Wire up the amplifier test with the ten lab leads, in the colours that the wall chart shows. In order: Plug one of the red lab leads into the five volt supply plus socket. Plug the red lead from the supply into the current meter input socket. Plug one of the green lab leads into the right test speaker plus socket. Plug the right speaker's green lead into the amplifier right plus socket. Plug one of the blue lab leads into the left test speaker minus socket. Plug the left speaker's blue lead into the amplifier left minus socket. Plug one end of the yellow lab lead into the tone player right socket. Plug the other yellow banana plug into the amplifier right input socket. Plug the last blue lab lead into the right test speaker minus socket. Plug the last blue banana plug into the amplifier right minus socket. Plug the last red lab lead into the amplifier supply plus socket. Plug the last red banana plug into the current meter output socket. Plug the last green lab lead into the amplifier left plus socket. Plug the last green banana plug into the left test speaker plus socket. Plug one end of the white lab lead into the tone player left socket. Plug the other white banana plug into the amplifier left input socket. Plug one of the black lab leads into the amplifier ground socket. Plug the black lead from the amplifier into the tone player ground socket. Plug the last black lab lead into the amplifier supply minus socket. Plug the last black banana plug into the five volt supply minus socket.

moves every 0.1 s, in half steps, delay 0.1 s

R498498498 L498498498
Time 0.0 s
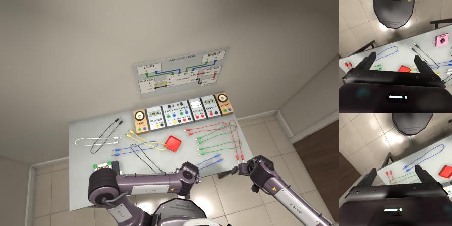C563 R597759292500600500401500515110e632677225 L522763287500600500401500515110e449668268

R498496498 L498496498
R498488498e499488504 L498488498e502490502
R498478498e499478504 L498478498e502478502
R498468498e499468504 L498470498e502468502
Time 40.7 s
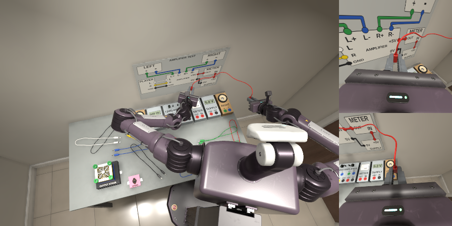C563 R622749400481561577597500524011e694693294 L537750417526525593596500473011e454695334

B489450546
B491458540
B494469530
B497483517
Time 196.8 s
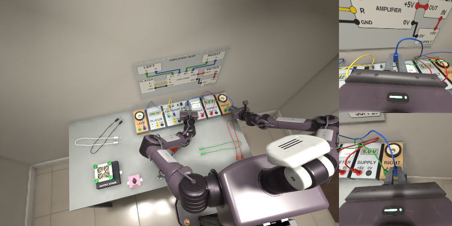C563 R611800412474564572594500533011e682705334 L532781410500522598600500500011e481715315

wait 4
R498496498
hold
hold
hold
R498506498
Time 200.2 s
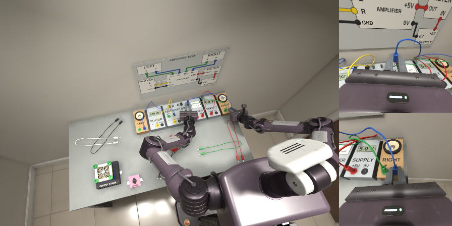C563 R611806413474560575595500532011e677710336 L532781410500522598600500500011e481715315

R501504496
R499500496
R499498496
hold
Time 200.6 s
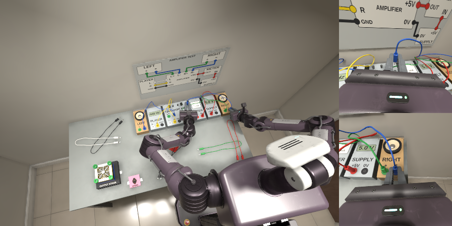C563 R611806413474563573594500533011e678708336 L532781411500522597600500500011e481715315

L499496494
hold
hold
R498498498498500500516
R498496498500500500500
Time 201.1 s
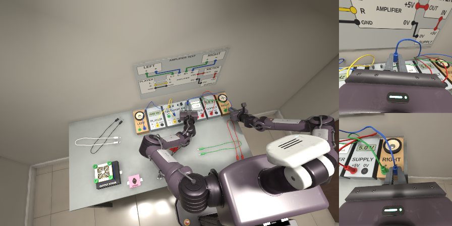C563 R611806413474563573594500533011e678708336 L532781410500522598600500500011e481714315

R498492500
R498486500
R498478502
R500480500
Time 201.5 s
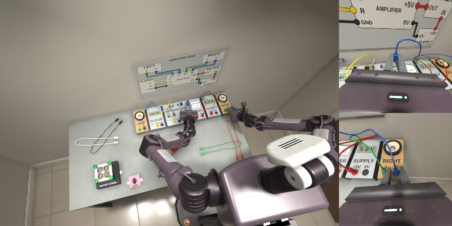C563 R611804413474563573594500533027e679708336 L532781410500522598600500500011e481714314

R500478502
R498478502
R496480501
R500484500
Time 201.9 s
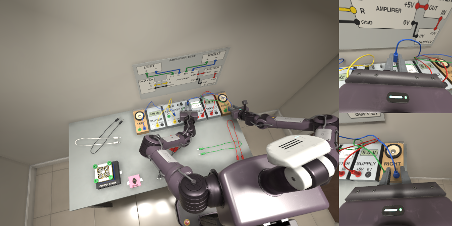C563 R610800414474563573594500533027e680705335 L532781410500522598600500500011e481714315

R500488500
hold
R498496498
hold
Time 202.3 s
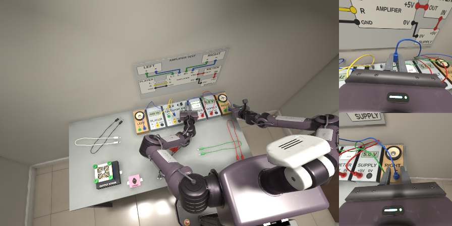C563 R610798414474564573594500533027e681704335 L532781410500522598600500500011e481714315

hold
hold
R500498498500500500481
hold
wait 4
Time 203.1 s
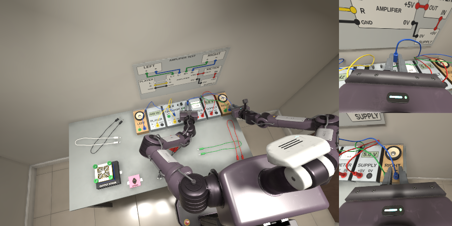C563 R610798414474564573594500533010e681704335 L532781410500522598600500500011e481714315

R498502498
R498506498
R499514496
R498522498
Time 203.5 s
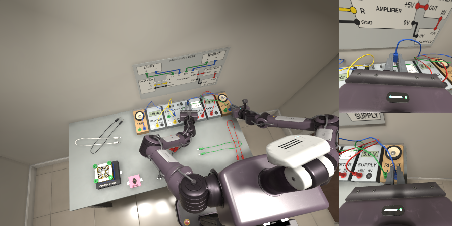C563 R610799415474564573594500533005e681704335 L532781410500522598600500500011e481714315

R500524498
R501524494
R501528490
R505530491
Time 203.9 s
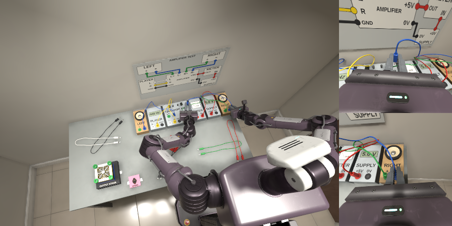C563 R610801415474562574594501533005e679707336 L532781410500522598600500500011e481714315

R505524491
R506512489
R506504489
R503502492
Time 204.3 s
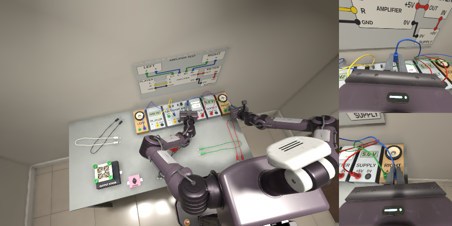C563 R610801415474562574594501533005e679707336 L532781410500522598600500500011e481715315

hold
hold
hold
hold
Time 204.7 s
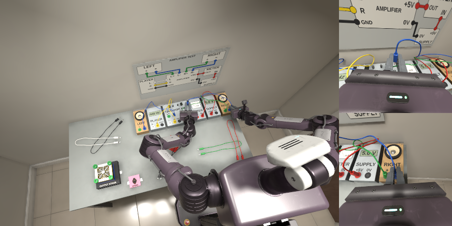C563 R610801415474563573594500533005e680706335 L532781410500522597600500500011e481715315

hold
R501502496500500498521
hold
R499502496498500500500
hold
